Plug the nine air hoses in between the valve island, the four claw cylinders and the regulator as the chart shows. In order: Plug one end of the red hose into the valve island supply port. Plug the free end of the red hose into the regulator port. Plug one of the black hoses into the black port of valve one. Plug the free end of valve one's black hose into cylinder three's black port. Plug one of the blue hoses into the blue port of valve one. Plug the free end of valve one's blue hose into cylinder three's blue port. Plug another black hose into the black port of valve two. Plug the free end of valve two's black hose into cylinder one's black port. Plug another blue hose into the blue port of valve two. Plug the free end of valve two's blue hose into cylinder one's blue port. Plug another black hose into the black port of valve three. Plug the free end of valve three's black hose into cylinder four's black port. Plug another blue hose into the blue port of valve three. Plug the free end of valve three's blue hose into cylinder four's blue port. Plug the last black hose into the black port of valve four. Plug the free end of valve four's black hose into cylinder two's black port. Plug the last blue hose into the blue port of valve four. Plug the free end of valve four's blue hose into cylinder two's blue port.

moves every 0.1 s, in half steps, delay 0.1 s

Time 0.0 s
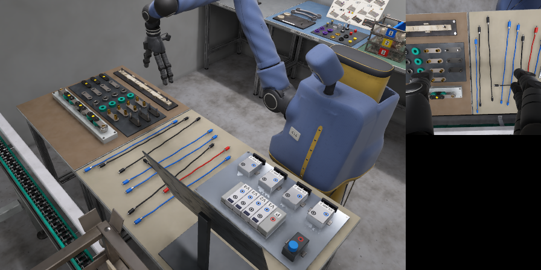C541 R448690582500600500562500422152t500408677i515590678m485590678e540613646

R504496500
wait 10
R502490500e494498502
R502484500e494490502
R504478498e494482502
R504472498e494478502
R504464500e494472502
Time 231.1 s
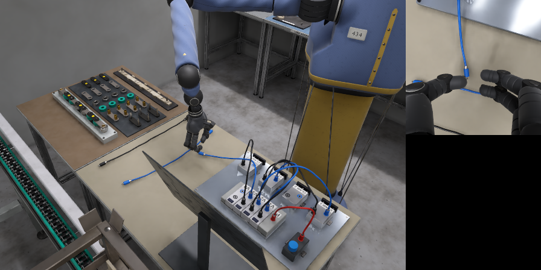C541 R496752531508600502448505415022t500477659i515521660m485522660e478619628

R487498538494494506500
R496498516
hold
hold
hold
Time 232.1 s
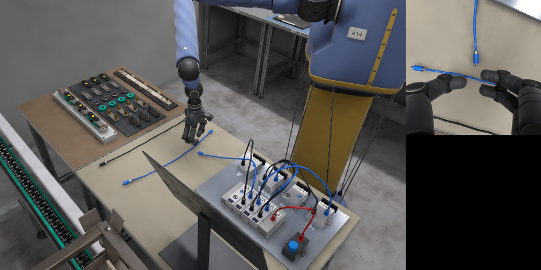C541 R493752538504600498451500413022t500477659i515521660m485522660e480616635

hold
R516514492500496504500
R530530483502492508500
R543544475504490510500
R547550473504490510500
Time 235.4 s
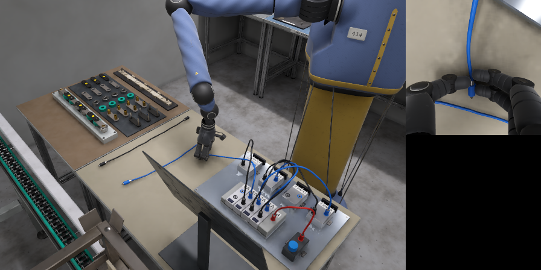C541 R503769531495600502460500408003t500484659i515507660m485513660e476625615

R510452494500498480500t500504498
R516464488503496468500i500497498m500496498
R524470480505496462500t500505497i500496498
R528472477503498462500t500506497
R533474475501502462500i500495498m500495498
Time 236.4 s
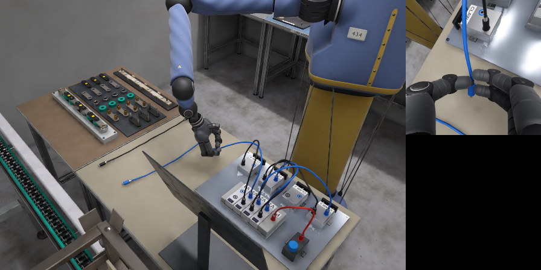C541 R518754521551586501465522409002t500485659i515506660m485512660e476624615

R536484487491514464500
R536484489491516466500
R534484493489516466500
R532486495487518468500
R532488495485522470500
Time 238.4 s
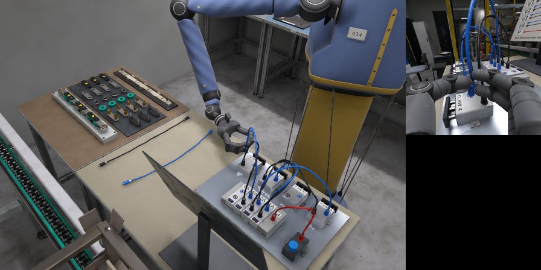C541 R548742513546505412412513454002t500485659i515507660m485512660e479636626

R520496496490540500500
R520498494492540500500
R518500492492540502500
R518500492494540502500
R518502490498540502500
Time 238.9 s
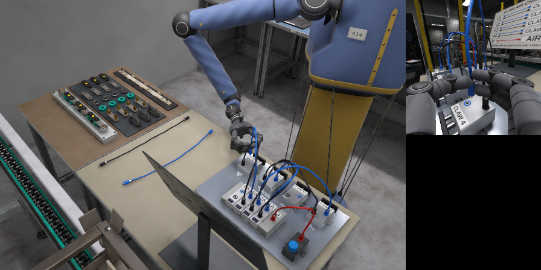C541 R551741511517499401402509483002t500485659i515507660m485512660e481650620

R516506488500538502500
R514506490502532502500e528576491
R512506492502526502500e530564515
R512506494502522500500e531556533
R510506494502520500500e533554539
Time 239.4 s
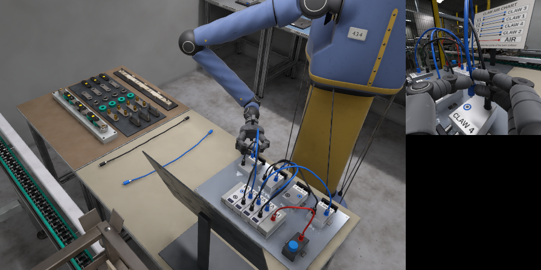C541 R553743508488500401401507512002t500485659i515507660m485512660e488670617

R512510490504520502500e537558539
R512514486506522502500m500496499e545566539
R510512488506522502500i500496498e549566539
R506506494504514500500t500505497m500496498e532538525
R504500500i500495498m500495498
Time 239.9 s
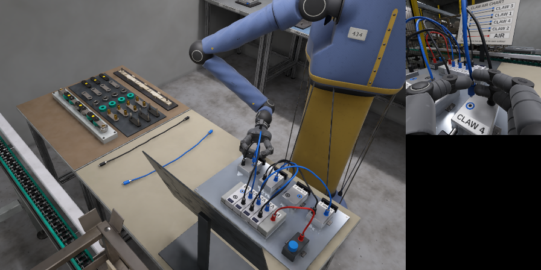C541 R555747504469504405405506531001t500485659i515506660m485512660e501689628

R502498502500502500500t500506497m500495497
Rt500507497i500494497
Rt500507496m500494497
Rt500508496m500493497
Ri500493496
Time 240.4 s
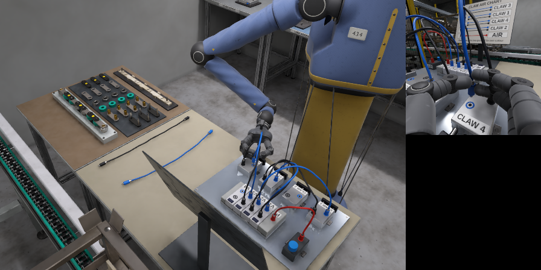C541 R555747505468504405405506532001t500486659i515506660m485512660e501690628

Rt500509495m500492496
R506498502504500502500
R508500502510500502500t500510494i500492495m500491495e498490514
R508502502512498504500e498486522
R506502504510498504500e498486520
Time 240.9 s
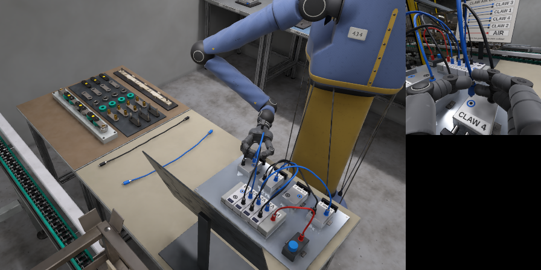C541 R556748505469509406405502532000t500486659i515505660m485513661e501689630

R506504502506500502500
R504506500504500500500e504498514
R502510500e506500518
R502512502e508502516
R502512502e508502516
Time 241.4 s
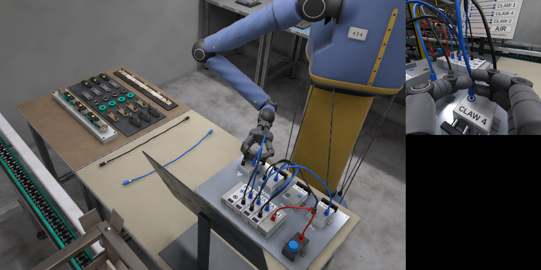C541 R556750505469512406405500532000t500486659i515505660m485513661e503689634

R502514502e508502516
R502516504t500512493i500491494m500489494e510504514
R500520504t500514491i500489493m500487493e510506516
R500524504e510506516
R498524506t500515491i500488493m500486493e510504516
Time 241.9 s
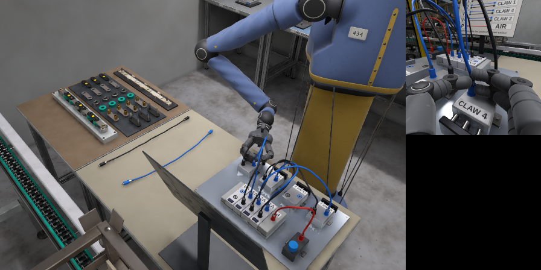C541 R556753505469511406405501532000t500486659i515505660m485513661e506691638

Ri500488492m500486492e508502512
R498524506t500516490m500486492
Rt500517489i500487491m500485491
hold
Rt500518488
R502512504m500484491e506502510
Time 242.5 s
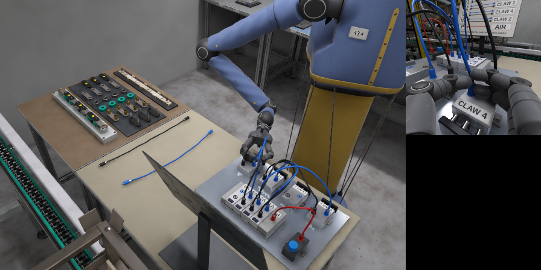C541 R556753505469511406405502531000t500486659i515504660m485512661e507692640

R504496500t500519488i500486491e510500522
R504492500t500519487i500486490m500483490e508498520
Rt500520487i500485490
Rm500482489
Rt500521486i500484489
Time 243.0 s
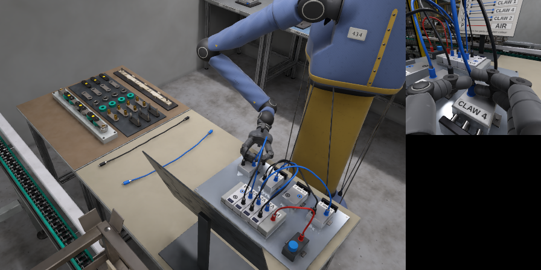C541 R556753505469512406405500532000t500487659i515504661m485512661e508692643

Rm500481489
Rt500516489i500489491m500486491
Rt500503496i500503496m500497496
Rt500492499i500515499m500507499
Rt500490500i500517500m500509499
Rt500489501i500514501m500510500
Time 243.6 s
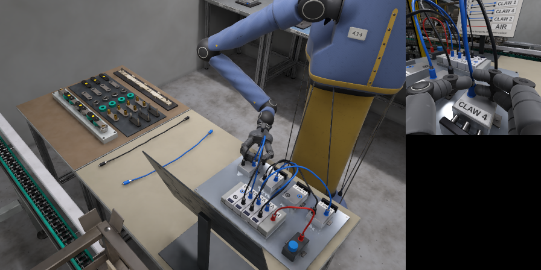C541 R556752505469512406405500532008t500483658i515513659m485515660e508692643

Rt500495500i500506500m500505500
Rt500499500
hold
hold
R504498504
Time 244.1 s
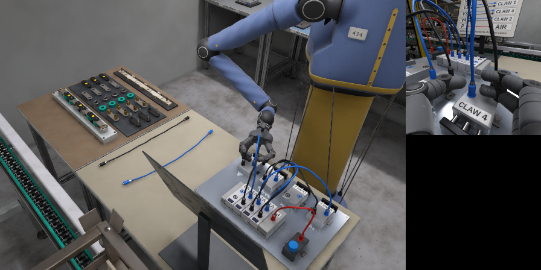C541 R556752505469512406405500532023t500476659i515522660m485522660e508692643

R510494524e506492522
R517490548
R517492552500488500500
R509492540502474500500
R497494528504466498500
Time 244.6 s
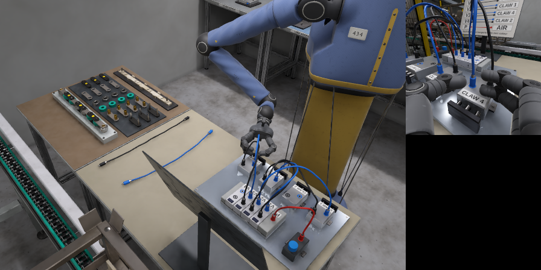C541 R559751515478513403403500523023t500477659i515522660m485522660e504682648

R490496518504464496500
R484498510506462498500
R482496508508460498500
R476496506508460498500
R470498503510462500500
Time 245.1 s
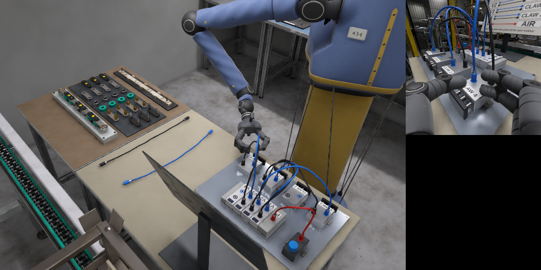C541 R556751518508518402400502492023t500477659i515522660m485522660e490658644

R466498499510462500500
R464498497512462500500
R460498495512462502500
R456498493512462504500
R454498493514462504500
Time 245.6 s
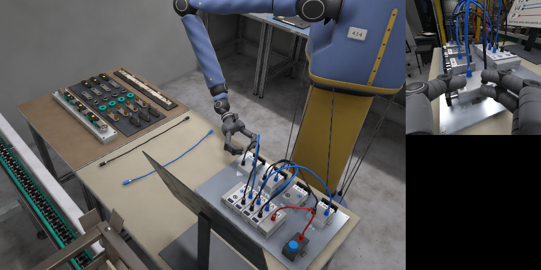C541 R546752517543528414410504456023t500477659i515522660m485522660e481629636

R452496491514462504500
R448498489514464506500
R444498487516464508500
R444498487516464510500
R442496487516464512500
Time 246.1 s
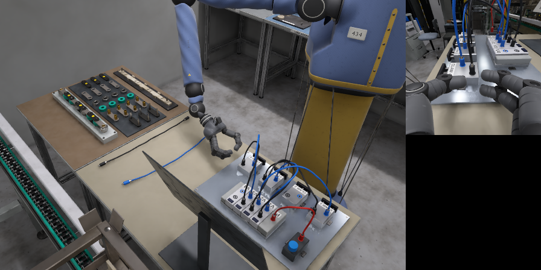C541 R533752515565540435427507432023t500477659i515522660m485522660e480621634

R442496487516468512500
R444496485514470512500
R448496487512472512500
R448496487512472514500
R448496487514472516500
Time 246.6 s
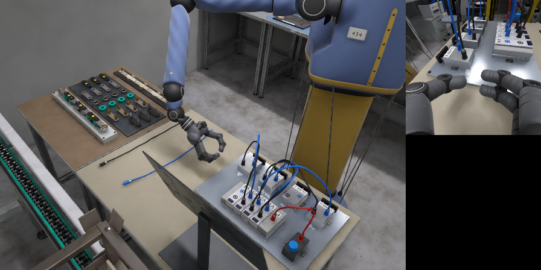C541 R517753513575555462450509414023t500477659i515522660m485522660e479629629

R450496487512474516500
R450494487512476516500
R450496489512476516500
R446494489510474518500
R444494489510474520500
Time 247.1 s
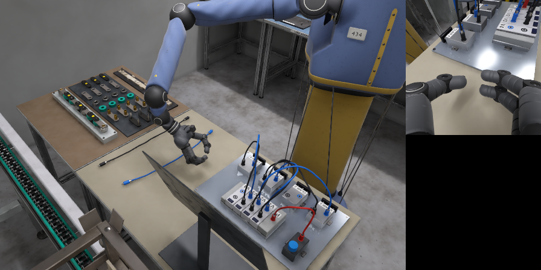C541 R501753510571568484468512406023t500477659i515522660m485522660e479643616

R454494491510478516500
R468496493508484512500
R476496496506486512500e497504450
R476494496504488512500e493490452
R474494495504490510500e495484456
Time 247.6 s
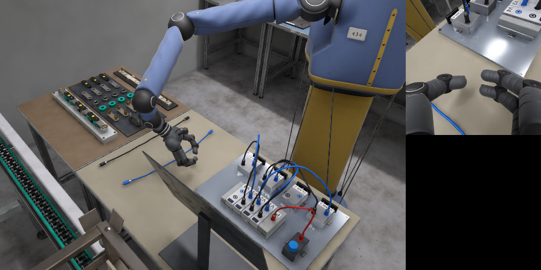C541 R491753509564576498480514403023t500477659i515522660m485522660e478645604

R474496495502490510500e493480456
R472496495502488512500e493476456
R470496497504488514500e495478456
R468494497504488514500e497478458
R468494497502488514500e497478462
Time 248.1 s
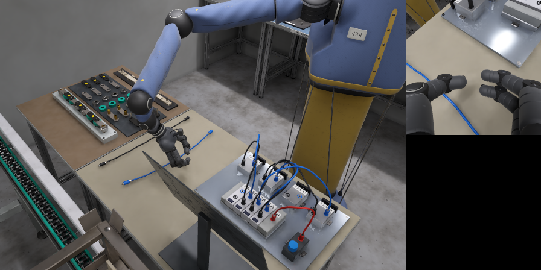C541 R482753508556583506489515402023t500477659i515522660m485522660e476638594

R460494497502486516500e497478458
R446494497502484520500e497474452
R434492497502480524500e499474454
R426490496501478528500e501480460
R418490498499476530500e501486468
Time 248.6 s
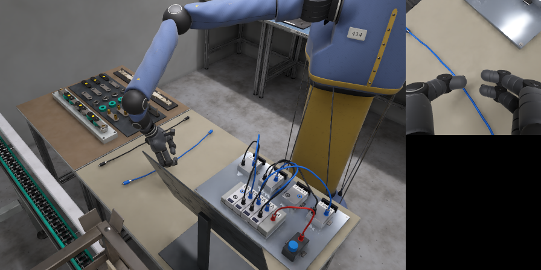C541 R465752507538591515502515401023t500477659i515522660m485522660e475630585

R414490500497474530500
R412490500495474530500
R408488502491474530500e496472494
R404486504489474528500e496456498
R400484504489472526500e500466504
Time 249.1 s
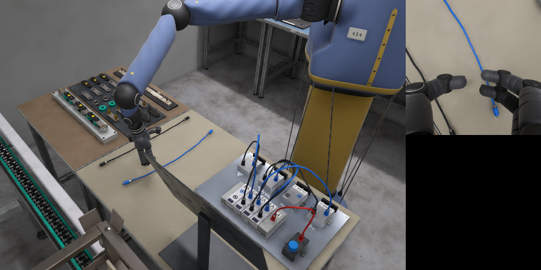C541 R438750507510598515523512403023t500477659i515522660m485522660e475622584

R400484506488470524500e498486512
R398486508486468520500e498494516
R396488508486468516500
R396492506486468512500
R398496506486466508500
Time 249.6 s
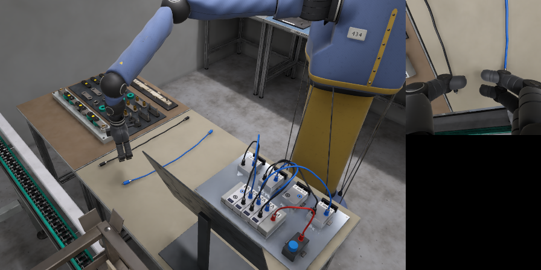C541 R408748508493600503549506413023t500477659i515522660m485522660e474620587

R402504506488466504500
R410512506492468500500
R430516505494474498500
R456514503496482498500
R480506504498490502500
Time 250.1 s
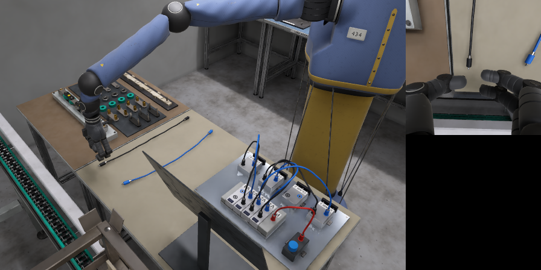C541 R386752509496600495570499428023t500477659i515522660m485522660e476625573

hold
hold
R506496502
R506502502500502500500
R514516510500504500500
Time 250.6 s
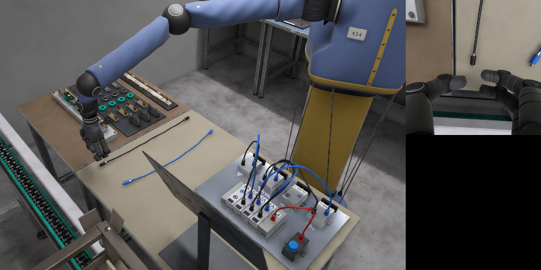C541 R386752510495600495570500429023t500477659i515522660m485522660e476626573

R522530520500506500500
R527544529500508500500
R529550533500508500500
R524550524500508500500
R516544514
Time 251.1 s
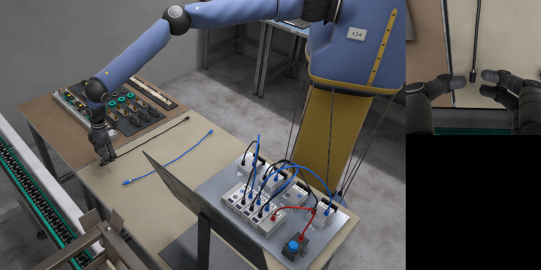C541 R391764516495600496566500425023t500477659i515522660m485522660e476629580

R510536506
R504524502
R504508500
R504498502
Ri500500501
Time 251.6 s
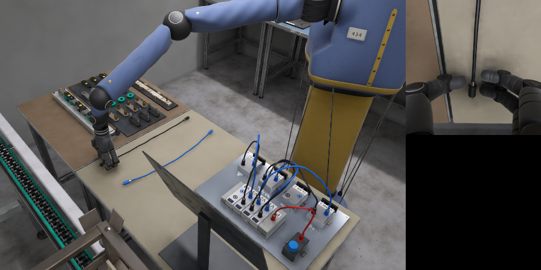C541 R392772516495600496565500424023t500477659i515522659m485522660e476634579

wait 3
R504496500
hold
hold
Rt500501500i500500501
Rt500505500i500495500m500495500
hold
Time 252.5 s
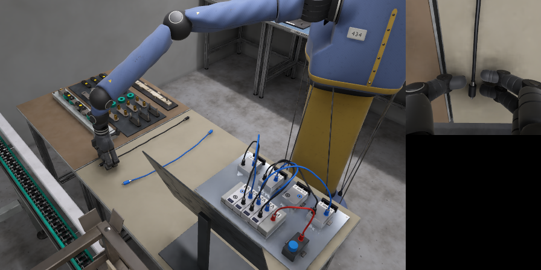C541 R392771516495600496565500424022t500477659i515521660m485522660e476634579

Rt500504500i500495500m500495500
Rt500503500i500495500m500495500
Rt500503500i500495500m500495500
Rt500503500i500495500m500495500
Rt500504500i500495500m500495500
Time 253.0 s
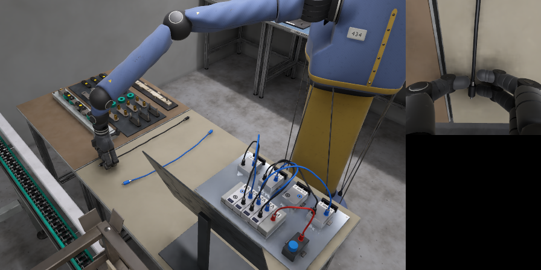C541 R392771516495600496565500424009t500483659i515514660m485515660e476634579

Rt500499500i500495500m500501500
Ri500495500
Ri500495500
Ri500495500
Rt500502500i500499500m500499500
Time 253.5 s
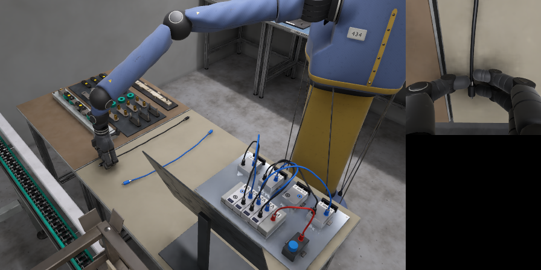C541 R392771516495600496565500424006t500482659i515507660m485515660e476634579

Rt500510495i500494496m500493497
Rt500517490i500488492m500487493
Rt500521486i500484489m500483490
hold
Rt500518489i500486492m500485493
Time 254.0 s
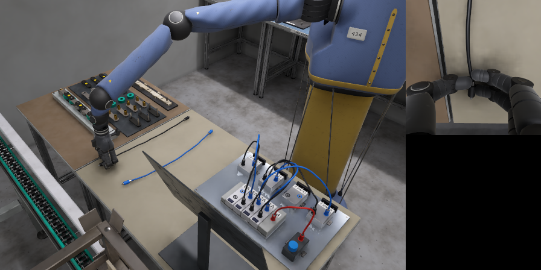C541 R392772516495600496565500424000t500486658i515505659m485512659e476634579

Rt500514491i500488493m500488495
Rt500511493i500491495m500491496
hold
Rt500514491i500488493m500488494
R504490500
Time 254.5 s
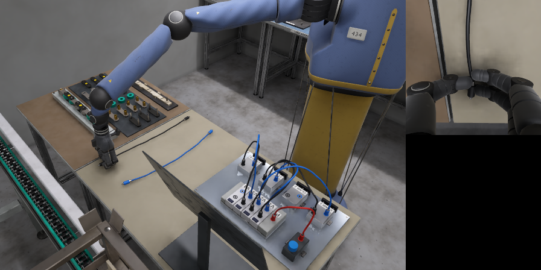C541 R392771516495600496565500424000t500486658i515505660m485512659e476634579

R504464500
R506438502498502500500t500513492i500489493m500489495
R512422502498510498500t500510494i500491495m500491496
R524422498498518496500
R550428487498526492500t500513493i500490494m500489495e498474518
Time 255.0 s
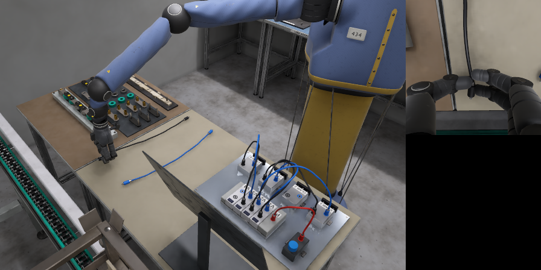C541 R393758516495600494561499421000t500486659i515505660m485512660e475626588

R574436482498532488500t500515491i500488492m500488494e496478518
R587444476500532484500t500517489i500486491m500486493e500486510
R591450472500530482500t500518488i500485490m500484492e500490502
R593452468500530482500t500520486i500483489m500483491
R593454468502530480500
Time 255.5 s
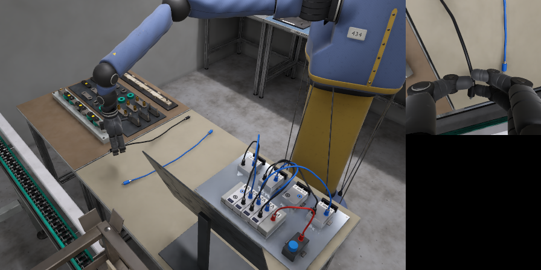C541 R414743509504600493536492407000t500487659i515505660m485512660e474620598

R595458468502528478500
R595462464500528478500m500483491
R595466464498528476500
R597468460499528474500
R595470460499528474500e500498490
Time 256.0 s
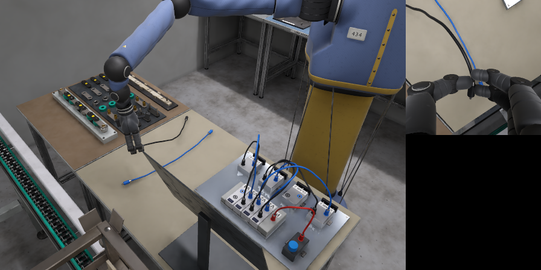C541 R439733499520597490507488401000t500487659i515505661m485512659e474619600

R595472458497526474500
R595474456495526472500
R593480458495526470500
R591484458495526470500
R591486456493524470500
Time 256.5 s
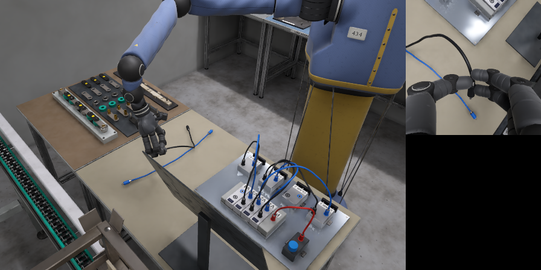C541 R462727488537591480482486403000t500487659i515505661m485512659e474619602

R591490456491524470500
R589492456489522470500
R587496456487522470500
R585500458487522468500
R583504458485520468500e502514514
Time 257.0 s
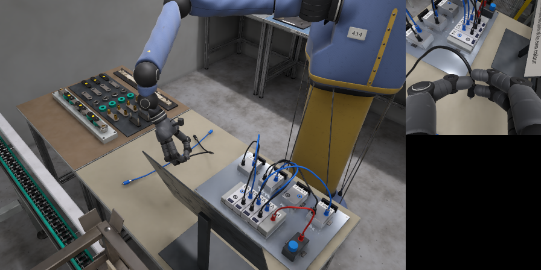C541 R489725474554575462456488411000t500487659i515505661m485512659e475623608

R581508460483518468500e500514508
R581510460483516468500
R579516462481514468500
R577524466479512468500
R575528470479512466500
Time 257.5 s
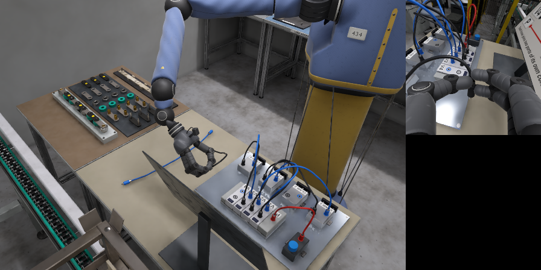C541 R510727461566551445441491420000t500487659i515505661m485512659e476629608

R571534473479510466500
R570540481479506468500
R564546489477502468500
R558552499477500470500
R548550509481498474500e521588466
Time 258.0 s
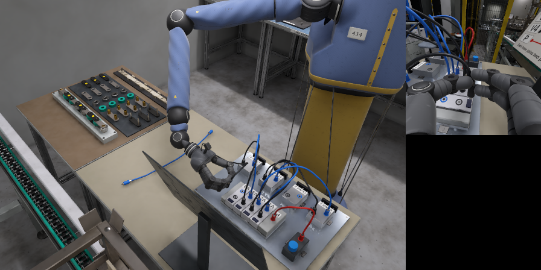C541 R527736455574521436435495424000t500487658i515505661m485512659e478644602

R534540513486498480500
R520522510492500490500
Rt500518488i500484489m500484492
Rt500517489i500486490m500485493
Rt500513492i500488492m500488495
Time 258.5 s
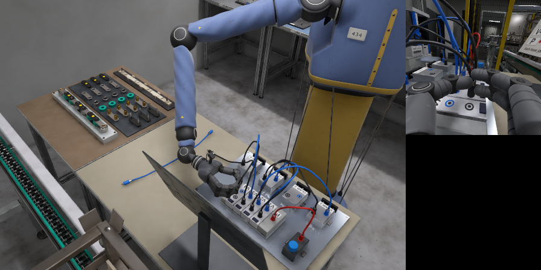C541 R534744457576504435435496424000t500487659i515505661m485512660e481657598

Rt500510494i500491494m500491496
hold
R502498502
R502498502
hold
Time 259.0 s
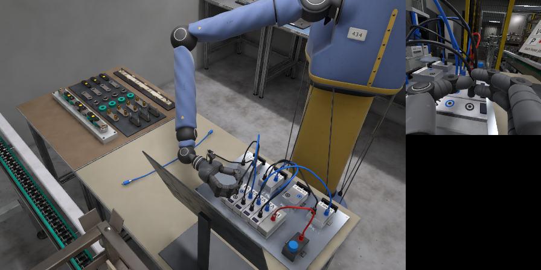C541 R534744457576504435435496424000t500487659i515505662m485512660e481657598

hold
R500508504
R498516504502500502500
R500518504
R502514502
